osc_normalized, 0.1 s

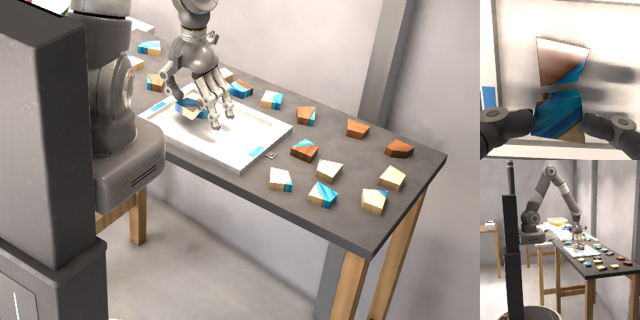R 459 77 61, 0 -1 -100, 0 -100 1, 43, tips 0 -36 158, 30 94 176, 0 31 160, -30 95 176. Base. Camera -679 -729 926, 70 40 -59, 55 -83 9

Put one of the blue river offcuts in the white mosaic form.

[0.008, -0.010, -0.015, 0.000, 0.000, 0.000, 0.62, 0.000, 0.000, 0.000, 0.000, 0.000, 0.000, 0.000, 0.000, 0.000, 0.000, 0.000, 0.000, 0.000, 0.000, 0.000]
